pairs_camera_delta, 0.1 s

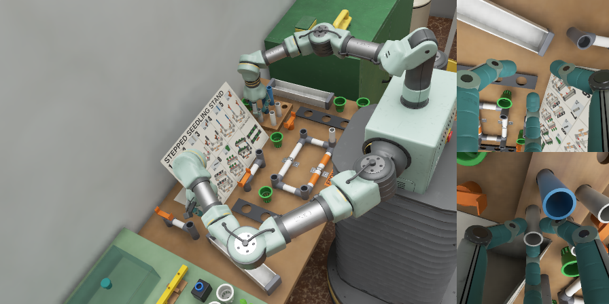R 125 -169 1768, 20 63 75, 74 40 -54, 19, tips 0 -17 147, 15 9 147, -16 9 147. L -59 185 1363, 20 63 75, -97 23 7, 46, tips 0 31 147, 26 -15 147, -27 -15 147. Base. Camera 1329, -20 -63 -75

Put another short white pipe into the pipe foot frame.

R: position x=+0 y=+0 z=+0 grip=-17 thumb thumb_x=+0 thumb_y=+13 thumb_z=-7 index index_x=-16 index_y=-10 index_z=-10 middle middle_x=+15 middle_y=-9 middle_z=-9 | L: position x=+0 y=+0 z=+0 grip=+1 index index_x=+1 index_y=+0 index_z=+0 middle middle_x=-1 middle_y=+0 middle_z=+0 | base forward=+0 left=+0 turn_left=+0.0
